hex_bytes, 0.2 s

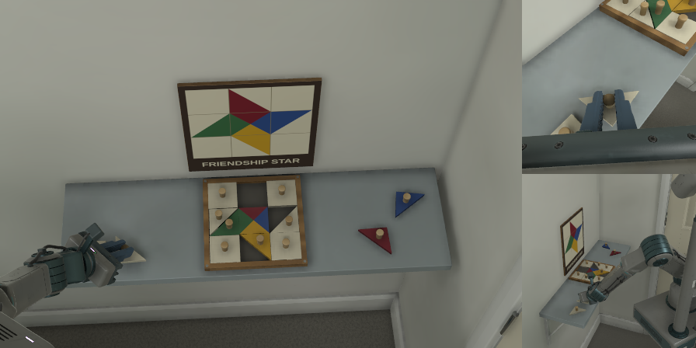R -279 1591 763, 50 67 55, 74 0 -67, 14. Camera 1641, 0 86 51, 100 0 0

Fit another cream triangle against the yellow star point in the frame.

98D93B8307ED80080EEEE
